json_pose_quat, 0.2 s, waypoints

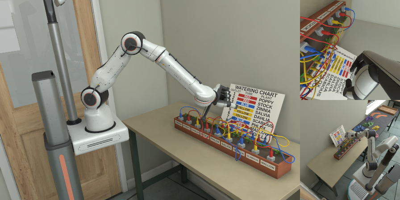R 753 -270 1036, 88 -23 -42, 25 97 0, 16, tips 24 40 155, 24 93 157, 9 62 105, -14 57 94, -30 55 84. Base. Camera -164 -1283 1558, 36 87 -33, 90 -41 -10
{"arm": {"position": [0.753, -0.270, 1.036], "rotation": [0.536, 0.109, 0.834, -0.068], "gripper": 0.016, "thumb": [0.024, 0.040, 0.155], "index": [0.024, 0.093, 0.157], "middle": [0.009, 0.062, 0.105], "ring": [-0.014, 0.057, 0.094], "little": [-0.030, 0.055, 0.084]}, "base": [0.000, 0.000, 0.000]}

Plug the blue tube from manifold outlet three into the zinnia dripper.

{"arm": {"position": [0.733, -0.290, 1.035], "rotation": [0.536, 0.101, 0.836, -0.063], "gripper": 0.015, "middle": [0.008, 0.062, 0.105]}}
